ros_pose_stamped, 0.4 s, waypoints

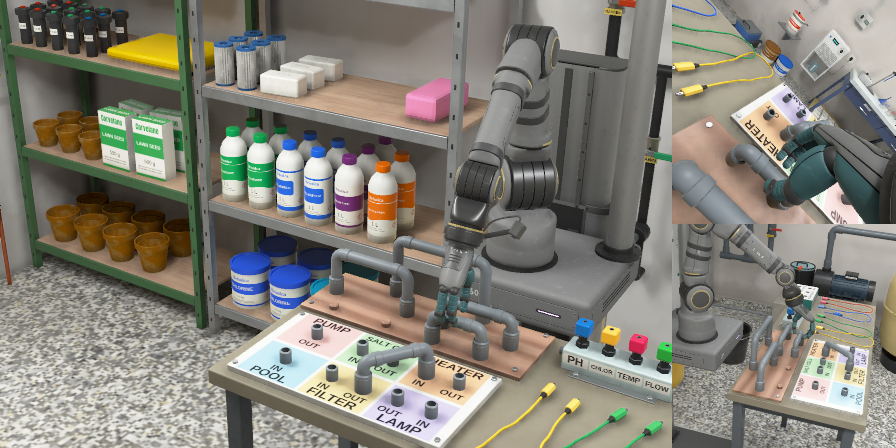R 430 49 939, -17 0 -98, 98 -1 -17, 27, tips 13 20 104, 18 60 105, 3 59 105. Base. Camera 1722 659 1752, -76 -50 -42, -55 84 0
pose: {position: {x: 0.4297, y: 0.0488, z: 0.9392}, orientation: {x: -0.707, y: -0.702, z: 0.061, w: 0.063}}
gripper: {position: 0.0267}
thumb: {thumb_x: 0.0128, thumb_y: 0.0203, thumb_z: 0.1043}
index: {index_x: 0.0175, index_y: 0.0600, index_z: 0.1049}
middle: {middle_x: 0.0031, middle_y: 0.0593, middle_z: 0.1053}
base: {forward: 0.0000, left: 0.0000, turn_left: 0.000}

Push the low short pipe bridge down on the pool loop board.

pose: {position: {x: 0.4296, y: 0.0493, z: 0.9290}, orientation: {x: -0.707, y: -0.702, z: 0.060, w: 0.062}}
gripper: {position: 0.0145}
thumb: {thumb_x: 0.0128, thumb_y: 0.0243, thumb_z: 0.1044}
index: {index_x: 0.0175, index_y: 0.0534, index_z: 0.1049}
middle: {middle_x: 0.0031, middle_y: 0.0507, middle_z: 0.1053}
